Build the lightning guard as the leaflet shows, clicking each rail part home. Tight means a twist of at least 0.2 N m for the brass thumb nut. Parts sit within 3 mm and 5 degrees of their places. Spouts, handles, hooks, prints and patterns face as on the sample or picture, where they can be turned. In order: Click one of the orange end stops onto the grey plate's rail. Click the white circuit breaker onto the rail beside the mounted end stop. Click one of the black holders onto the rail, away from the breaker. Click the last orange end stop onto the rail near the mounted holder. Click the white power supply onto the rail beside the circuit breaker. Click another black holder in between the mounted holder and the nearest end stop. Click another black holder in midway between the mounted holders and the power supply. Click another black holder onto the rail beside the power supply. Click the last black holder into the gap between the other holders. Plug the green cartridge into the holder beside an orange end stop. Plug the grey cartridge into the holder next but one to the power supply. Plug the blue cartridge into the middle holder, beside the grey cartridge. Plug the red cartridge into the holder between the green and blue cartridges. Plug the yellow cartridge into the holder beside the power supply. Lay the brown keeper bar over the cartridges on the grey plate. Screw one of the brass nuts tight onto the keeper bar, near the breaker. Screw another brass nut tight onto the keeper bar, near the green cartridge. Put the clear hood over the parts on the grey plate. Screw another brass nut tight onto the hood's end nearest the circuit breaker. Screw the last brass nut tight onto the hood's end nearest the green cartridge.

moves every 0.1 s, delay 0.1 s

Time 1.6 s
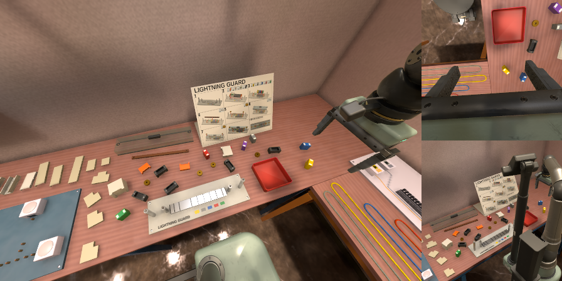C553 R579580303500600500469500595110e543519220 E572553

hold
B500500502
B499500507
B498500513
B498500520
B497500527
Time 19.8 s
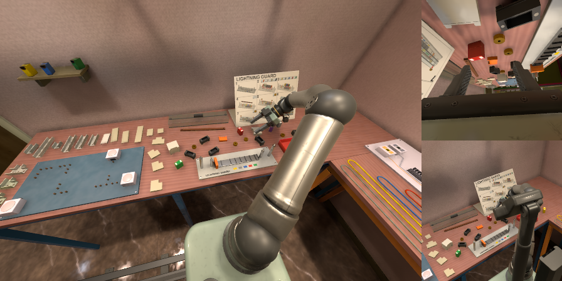C548 R557637397429570491512499401071e574557328 E488549

R520511519501502499500
R510510510
R503505504
hold
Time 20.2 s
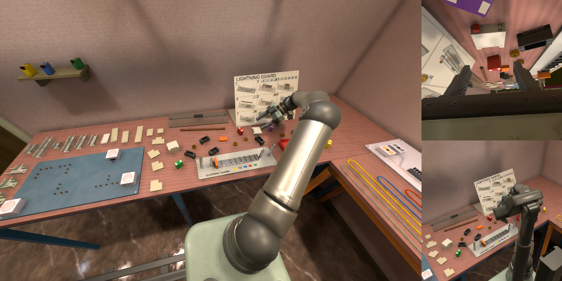C548 R568641409430571493510500400071e578568334 E488549

R500499500500500499500
hold
hold
R500512500
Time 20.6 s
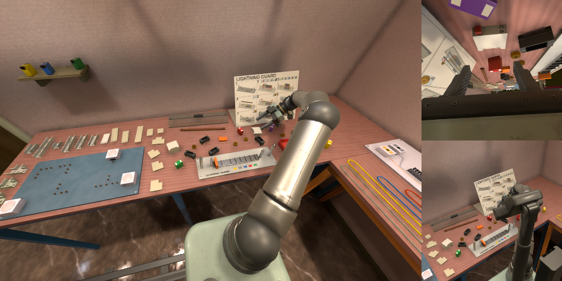C548 R569641409430571493510500400071e578568335 E488549

R500524499
R500529499
R500525500
R500519501
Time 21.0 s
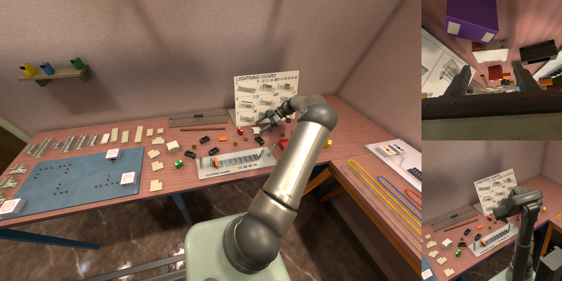C548 R569650409430571493510500401071e579571336 E488549

R500511500
R500505499
hold
hold
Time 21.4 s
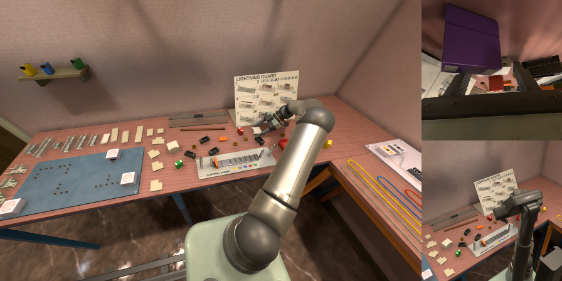C548 R569655409430571493510500400071e580574337 E488549

R500500501500500500460
R500500501500500500460
R500500500500500500460
R500500500500500500490
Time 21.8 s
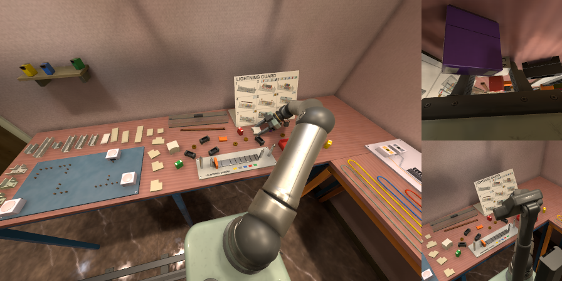C548 R569656409430571493510500400055e580574337 E488549

R500500500500500500490
R500500500500500500490
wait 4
R500493500498502500500
R500486500495504500500
R499482500492508499500
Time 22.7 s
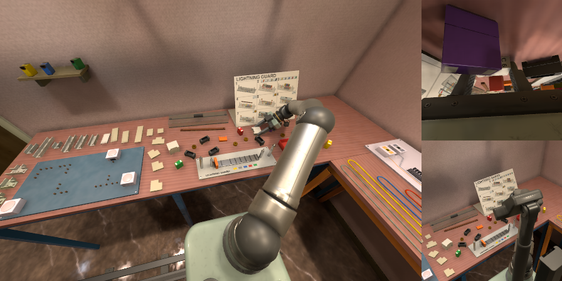C548 R569655409430571493509499400055e580574337 E488549

R498483499489511499500
R496485495488512499500
R493489492487512499500
R490492490487512499500
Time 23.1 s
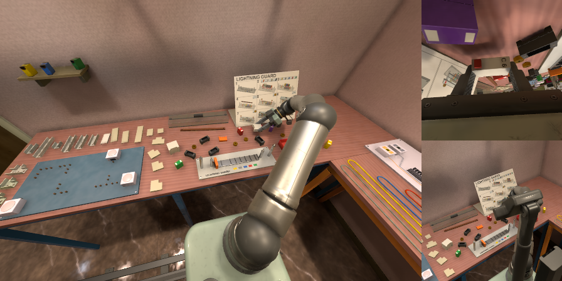C548 R568647408430571493494484402055e577569336 E488549

R489494489487512499500
R488494488486513499500
R487495487486513499500
R486496486487512498500e486483495
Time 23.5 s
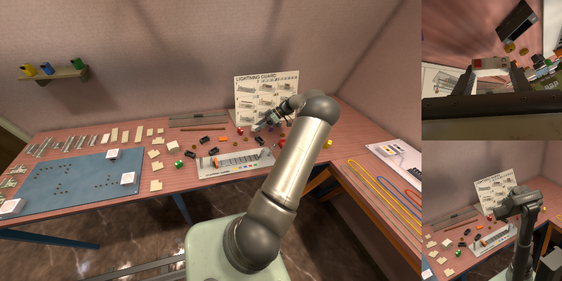C548 R564645404430571492477467408055e573562333 E488549

R486497486487512498500e485483495
R486497486487512499500
R487497485487512499500
R486498485486512498500
